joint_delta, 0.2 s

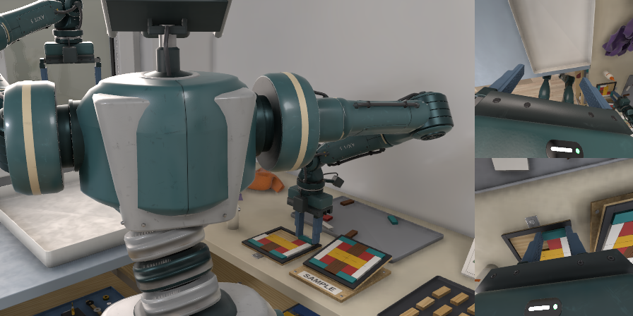R joints 79 91 -113 124 -110 63 -76, 283 -394 27, 0 0 -100, -92 -40 0, 44. L joints 113 26 -91 71 -74 105 -133, 527 147 375, 0 0 -100, 0 -100 0, 110. Torso joints 394. Base. Camera -805 153 611, 91 -30 -30, -31 -95 1

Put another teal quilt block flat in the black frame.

R496498498502495496506497 B500500500
